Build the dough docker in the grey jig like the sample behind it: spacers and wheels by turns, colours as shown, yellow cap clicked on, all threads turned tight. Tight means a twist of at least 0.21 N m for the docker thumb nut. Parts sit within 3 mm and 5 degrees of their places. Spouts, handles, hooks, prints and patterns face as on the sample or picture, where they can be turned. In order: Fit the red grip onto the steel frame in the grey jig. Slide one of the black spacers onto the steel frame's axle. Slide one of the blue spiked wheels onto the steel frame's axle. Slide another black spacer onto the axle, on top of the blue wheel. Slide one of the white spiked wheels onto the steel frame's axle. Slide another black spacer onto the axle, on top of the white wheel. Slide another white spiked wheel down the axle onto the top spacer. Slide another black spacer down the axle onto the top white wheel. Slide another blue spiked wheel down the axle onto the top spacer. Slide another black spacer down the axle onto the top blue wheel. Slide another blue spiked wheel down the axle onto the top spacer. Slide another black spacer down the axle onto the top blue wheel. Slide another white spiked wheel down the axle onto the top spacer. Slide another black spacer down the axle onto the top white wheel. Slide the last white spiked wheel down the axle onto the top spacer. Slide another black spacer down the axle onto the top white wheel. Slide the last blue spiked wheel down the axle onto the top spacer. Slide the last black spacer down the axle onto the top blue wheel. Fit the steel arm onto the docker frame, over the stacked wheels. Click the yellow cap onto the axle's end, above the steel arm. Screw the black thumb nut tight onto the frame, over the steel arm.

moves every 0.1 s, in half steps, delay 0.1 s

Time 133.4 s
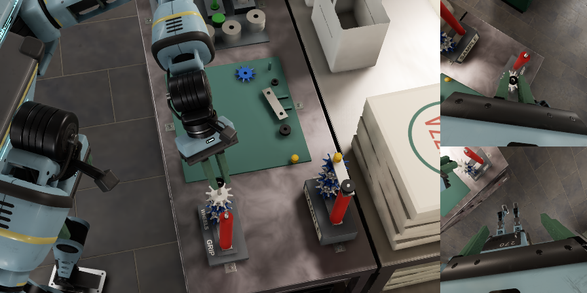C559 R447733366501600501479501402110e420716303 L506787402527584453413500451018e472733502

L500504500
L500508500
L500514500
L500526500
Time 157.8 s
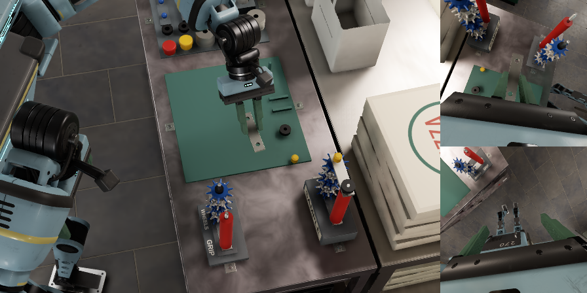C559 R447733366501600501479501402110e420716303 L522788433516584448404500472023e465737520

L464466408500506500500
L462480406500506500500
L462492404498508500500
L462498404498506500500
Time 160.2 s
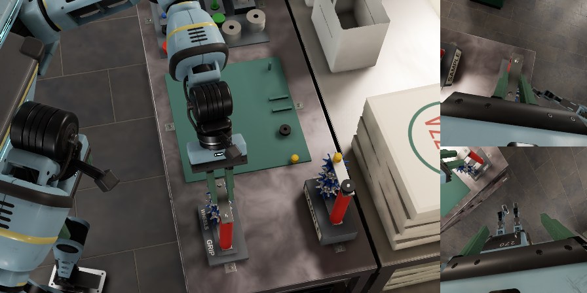C559 R447733366501600501479501402110e420716303 L507792395511584447402500479023e473733495

hold
hold
L500500500500500500511
hold
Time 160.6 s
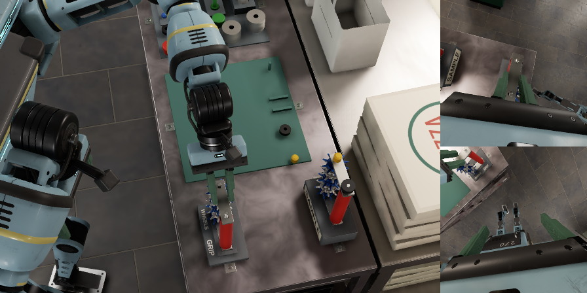C559 R447733366501600501479501402110e420716303 L507792395511584447402500479032e474733495

hold
hold
L500488500
L500468500
L514458514500498500500
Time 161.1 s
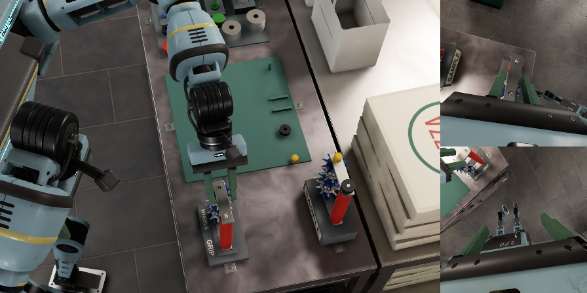C559 R447733366501600501479501402110e420716303 L507789395511584447402500479034e473732495

L537464538500496500500
L555476558500492500500
L569492568500490500500
L571510570500490500500
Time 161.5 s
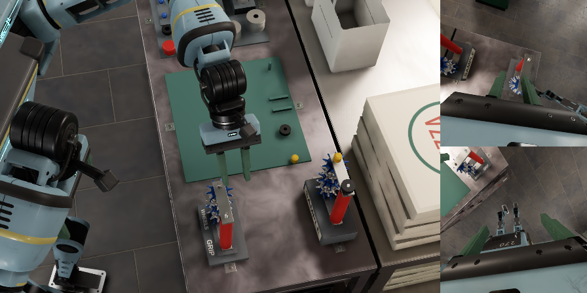C559 R447733366501600501479501402110e420716303 L518783406514584447403500474034e472733502

L567530568500488500500e497524529
L562546563500488500500e500526520
L557562555500488500500
L553572552500488500500
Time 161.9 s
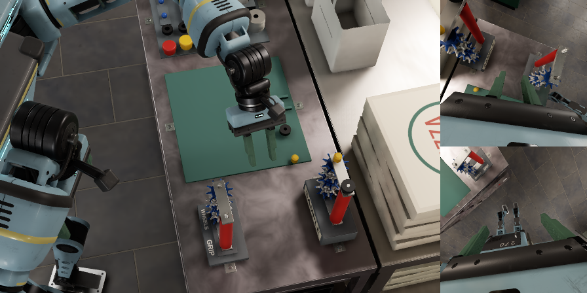C559 R447733366501600501479501402110e420716303 L532792419518584449406499466034e472739506

L551574550500488500500
L551574550500488498500
L551574550502488498500
L549572550502488500500
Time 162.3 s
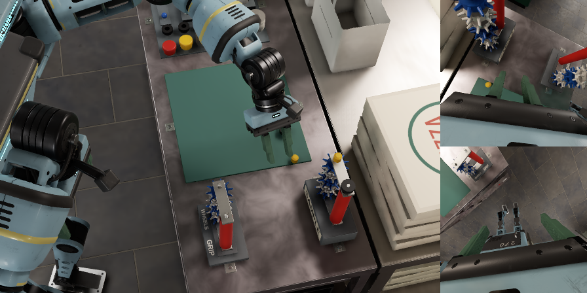C559 R447733366501600501479501402110e420716303 L541807429522584450409500459034e473746508

L548570548500488500500
L544562543500490500500
L532546532500494500500
L518524518500496498500
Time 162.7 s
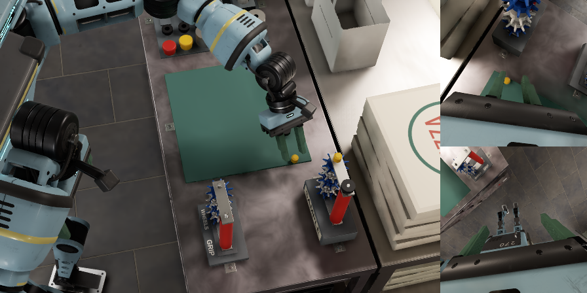C559 R447733366501600501479501402110e420716303 L552821439526584452412499452034e474757506

L507510507
hold
hold
hold
L500514498500500500495
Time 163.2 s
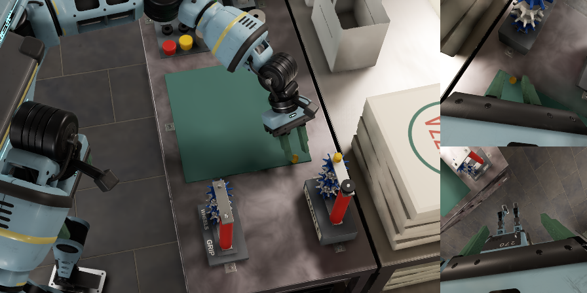C559 R447733366501600501479501402110e420716303 L553823440527584453413500451034e474758506

L500526496
L498530496
L500520498
L500512500
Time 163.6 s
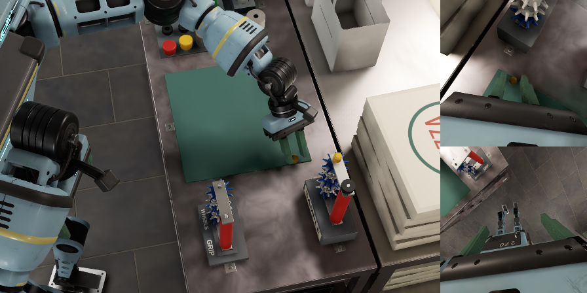C559 R447733366501600501479501402110e420716303 L552827440527584453413500451029e474761505

hold
hold
hold
L500500500500500500471
hold
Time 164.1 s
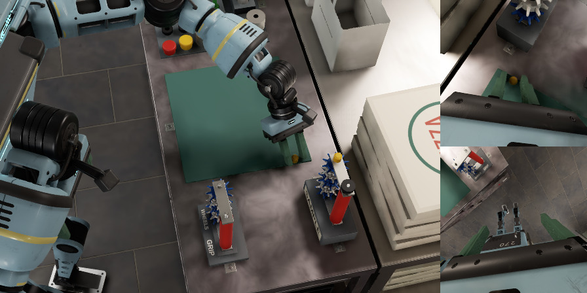C559 R447733366501600501479501402110e420716303 L552829440527584453413500451028e474761505

hold
hold
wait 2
L500488500
L498468500e500474504
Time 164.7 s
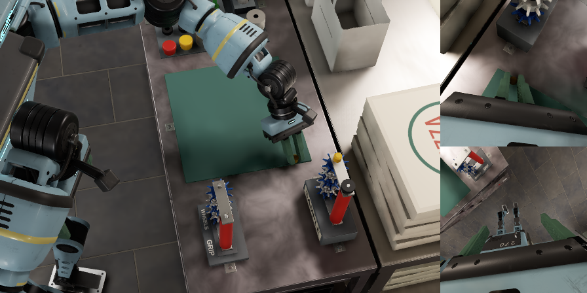C559 R447733366501600501479501402110e420716303 L552829440527584453413500451016e474761505

L485448494
L466434484
L445432477
L432436472
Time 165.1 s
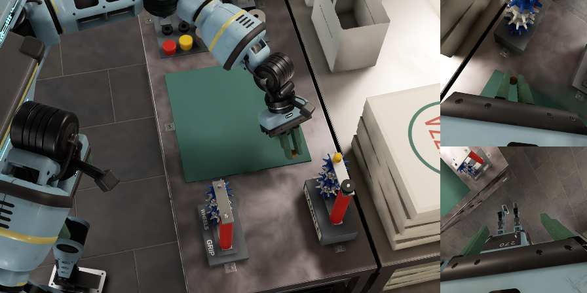C559 R447733366501600501479501402110e420716303 L547817438527584452413500451016e472751510

L426444469500500502500
L423444467
L423442467
L423444467
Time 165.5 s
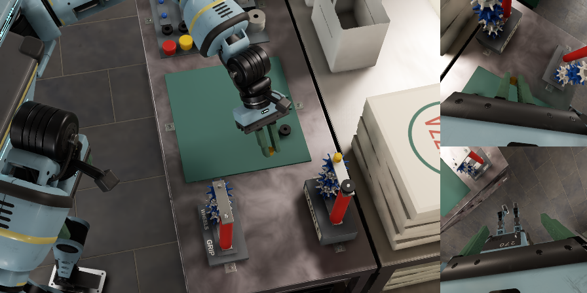C559 R447733366501600501479501402110e420716303 L531804431527584453413500451016e468740516

L425444467e483452508
L425444467e484448500
L425444463
L428444458500500500500
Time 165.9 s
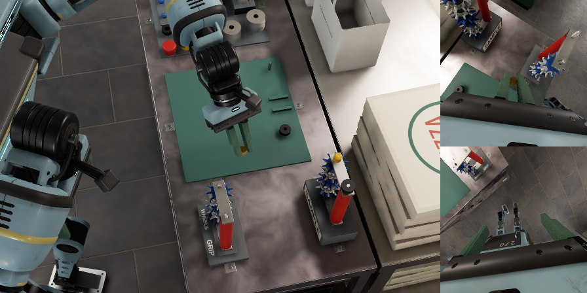C559 R447733366501600501479501402110e420716303 L515792424527584453413500451016e464729517

L443456445
L465470426
L485490425
L497508446
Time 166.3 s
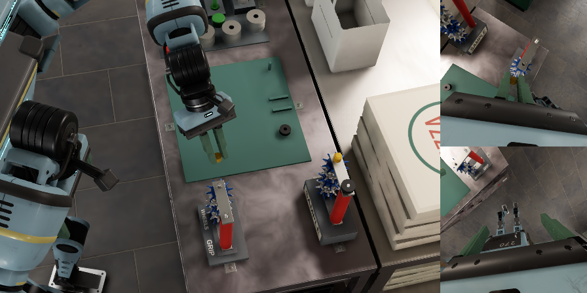C559 R446733366501600501479501402110e420716303 L504784411527584453413500451016e466723507

L501514472
L501508490
hold
hold
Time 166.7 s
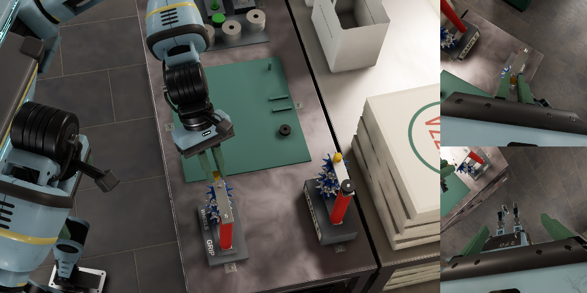C559 R447733366501600501479501402110e420716303 L504786405527584452413500451016e468724503

hold
L505500491
L510500485e504494479
L508504485
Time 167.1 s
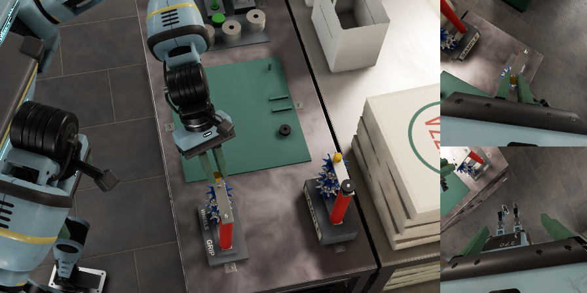C559 R447733366501600501479501402110e420716303 L505786403526584452413500451016e468723501

L507508489
L503508494
L500510498
L500510500
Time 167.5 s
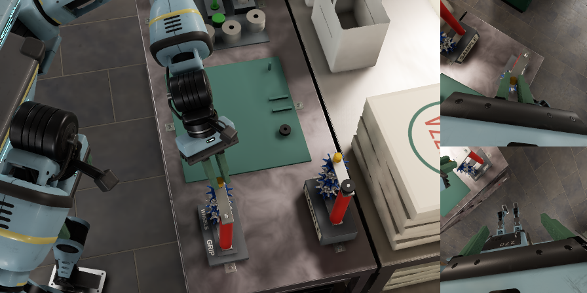C559 R447733366501600501479501402110e420716303 L506788402527584452413500451016e469724500

L500512500
L500516500
L500516500
L500516500
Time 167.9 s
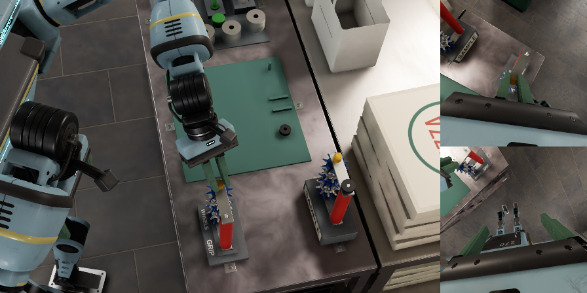C559 R446733366501600501479501402110e420716303 L506789402527584452413500451016e469724500

L500522502
L500522502
hold
L500522500
hold
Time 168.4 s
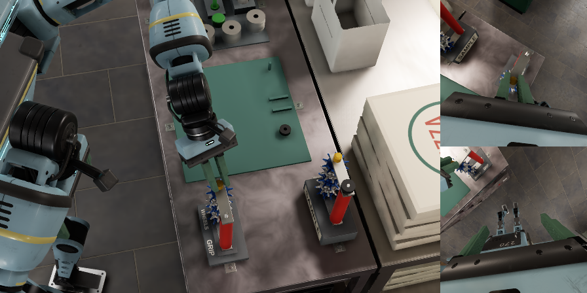C559 R446733366501600501479501402110e420716303 L506790402527583451413500451016e469725500

L500520500
L500516500
L500508500
L500502500
L500498500
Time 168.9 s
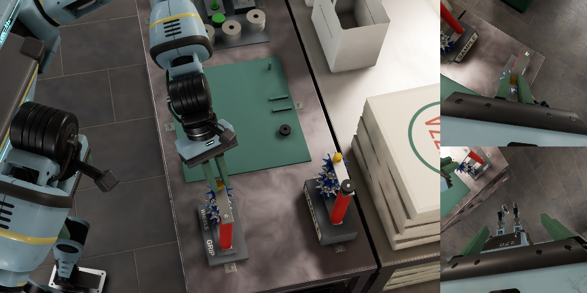C559 R447733365501600501479501402110e420716303 L506790402527584452413500451016e469725500

L500496500
hold
hold
L500500500
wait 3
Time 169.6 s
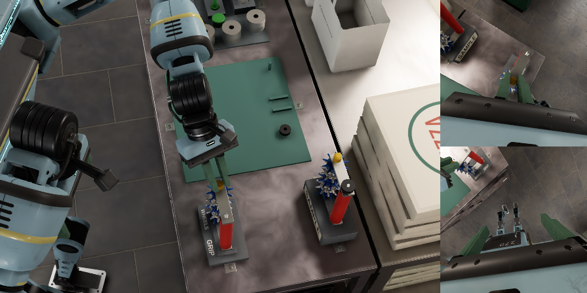C559 R447733366501600501479501402110e420716303 L506790402527584452413500451016e470725499

hold
L500500500500500500524
hold
hold
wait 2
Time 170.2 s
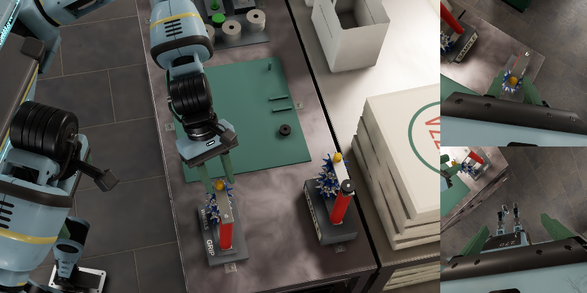C559 R447733366501600501479501402110e420716303 L506790402527584452413500451040e470725500

hold
L500488502
L503466508
L520460528502496502500
L541478557507488507500
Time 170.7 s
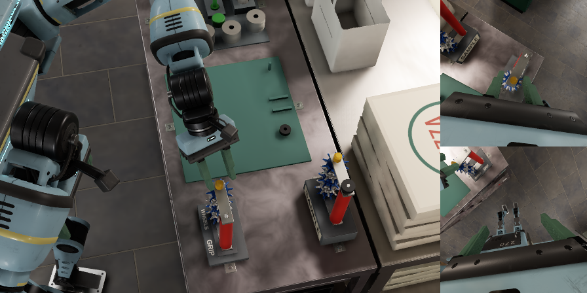C559 R446733365501600501479501402110e420716303 L508784404527584453413500450040e468723502

L558498579510480513500
L563508587512476515500
L561522585514474516500e499510512
L554542580514472518500e504512503
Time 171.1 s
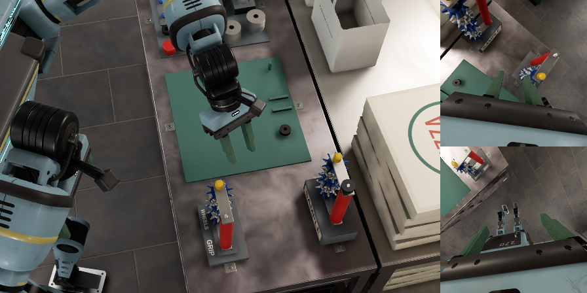C559 R447733366501600501479501402110e420716303 L521785422524590465423496436040e468726507

L549556575514472518500
L547566573514472516500
L547570569514470516500
L545570569516470516500
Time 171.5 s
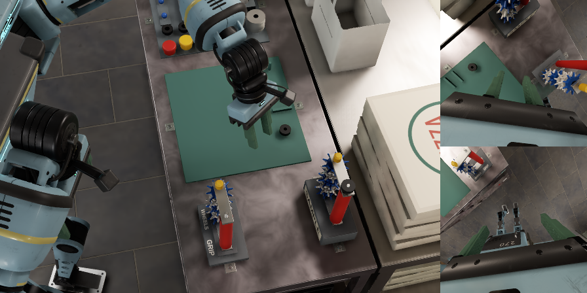C559 R447733366501600501479501402110e420716303 L530797436519595477437494423040e469730506

L545568567516472516500
L543568567514472516500
L543566567514472516500
L545566567514472516500
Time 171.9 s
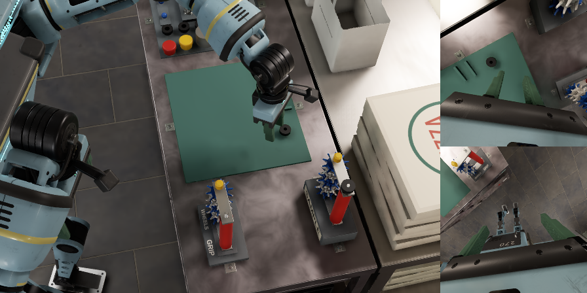C559 R447733365501600501479501402110e420716303 L539812450509599490456495410040e473738502

L537558558514476514500
L527544541509482511500
L517526524507490505500
hold
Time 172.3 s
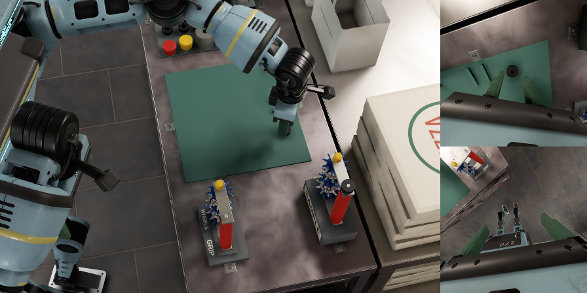C559 R447733366501600501479501402110e420716303 L547823462500600499471499404040e478751491

hold
hold
hold
L500514498
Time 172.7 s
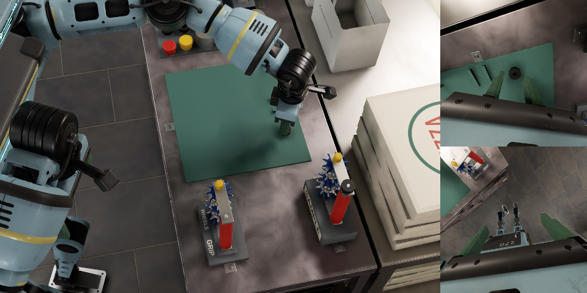C559 R447733366501600501479501402110e420716303 L547824462500600500471500404040e478751491

L500526496
L500528496
L500520500
L500512500
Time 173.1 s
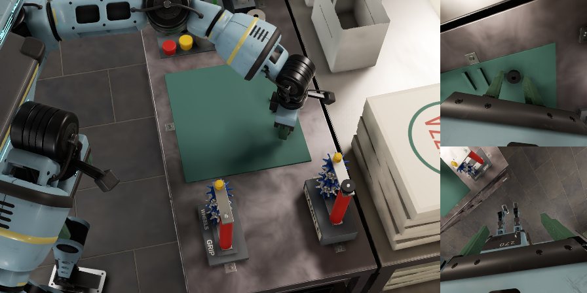C559 R447733366501600501479501402110e420716303 L547829461500600500471500404040e478754490

hold
hold
hold
L500500500500500500460
hold
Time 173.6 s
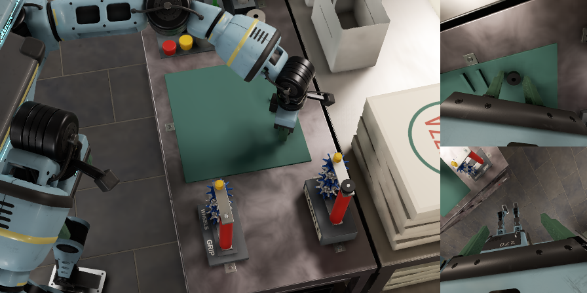C559 R447733366501600501479501402110e420716303 L547829461500600500471500404039e478754490

hold
hold
L500488500
L498466498
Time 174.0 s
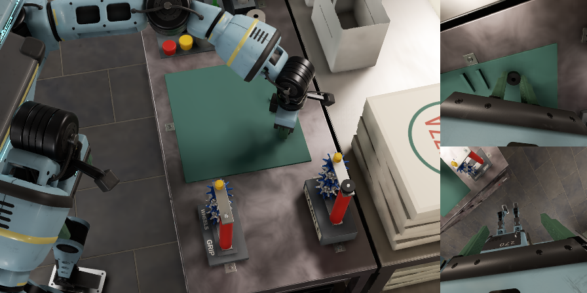C559 R447733366501600501479501402110e420716303 L547829461500600500471500404027e478754490

L486448486500492500500
L467440464500480500500
L449442444500472500500
L439448433500468500500
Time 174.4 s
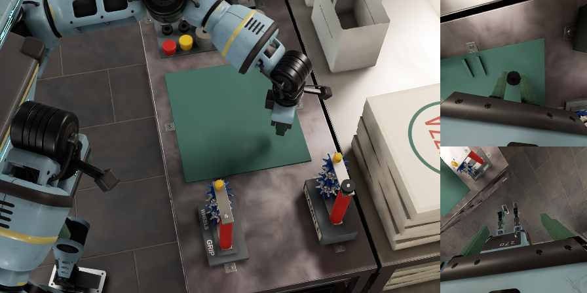C559 R447733366501600501479501402110e420716303 L542818456501600500481500402027e477747493

L437456429500468502500
L435458427500468502500
L435458427500468500500
L435456429500468500500
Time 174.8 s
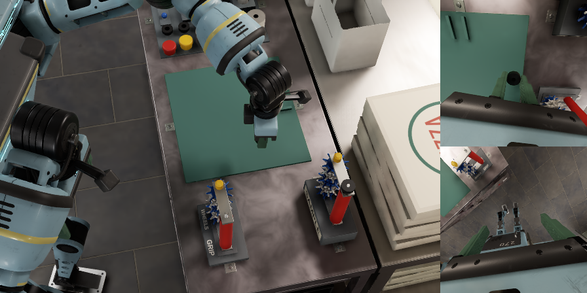C559 R447733366501600501479501402110e420716303 L527807439501600500507500400027e474733493

L435456429500468500500
L437458427500468500500
L437458427500466502500
L435458427500466502500
